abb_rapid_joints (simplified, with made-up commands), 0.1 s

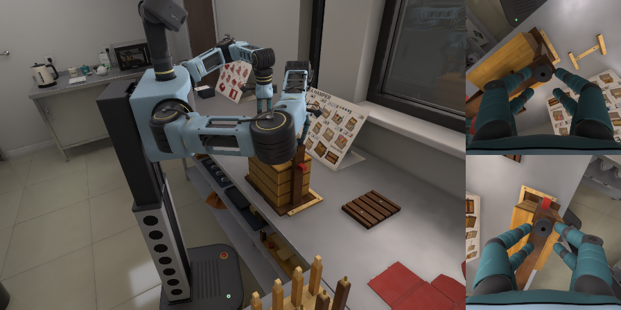R joints 95 38 -82 105 96 -99 -153, 447 -116 304, 0 0 -100, -76 -65 0, 32, tips 18 -25 131, 19 24 131, -19 24 131, -19 -24 131. L joints 105 39 -92 116 -77 92 153, 395 99 303, 0 0 -100, 23 97 0, 33, tips 19 24 131, 19 -24 132, -19 -24 131, -19 24 131. Torso joints 783. Base. Camera 183 -857 753, 6 84 -54, 99 -12 -9
T_ROB_R: MoveAbsJ [94.8,37.7,-82.5,104.5,96.2,-99.2,-152.9], v10, fine, tool0;
T_ROB_R: g_MoveTo 32.4;
T_ROB_R: Set_thumb [18.2,-24.5,131.1];
T_ROB_R: Set_index [18.6,24.1,131.4];
T_ROB_R: Set_middle [-18.6,24.0,131.0];
T_ROB_R: Set_ring [-18.6,-23.9,130.7];
T_ROB_L: MoveAbsJ [104.7,39.2,-91.9,115.8,-76.9,91.8,153.3], v10, fine, tool0;
T_ROB_L: g_MoveTo 32.7;
T_ROB_L: Set_thumb [18.6,24.4,131.3];
T_ROB_L: Set_index [18.6,-24.5,131.7];
T_ROB_L: Set_middle [-18.6,-23.6,130.9];
T_ROB_L: Set_ring [-18.6,23.9,130.9];
Set_torso [782.8];
Set_base [0.0,0.0,0.0];

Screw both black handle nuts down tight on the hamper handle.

T_ROB_R: MoveAbsJ [94.3,38.4,-81.9,105.4,96.0,-99.5,-164.2], v40, fine, tool0;
T_ROB_R: g_MoveTo 32.1;
T_ROB_R: Set_thumb [18.2,-23.9,131.0];
T_ROB_R: Set_index [18.6,23.9,131.3];
T_ROB_R: Set_middle [-18.6,23.8,131.1];
T_ROB_R: Set_ring [-18.6,-23.9,130.6];
T_ROB_L: MoveAbsJ [105.2,39.7,-92.5,115.8,-76.6,91.6,164.3], v30, fine, tool0;
T_ROB_L: g_MoveTo 33.0;
T_ROB_L: Set_thumb [18.6,24.9,131.3];
T_ROB_L: Set_index [18.6,-24.9,131.6];
T_ROB_L: Set_middle [-18.6,-23.2,130.7];
T_ROB_L: Set_ring [-18.6,24.0,130.9];
Set_base [0.0,-0.1,0.0];
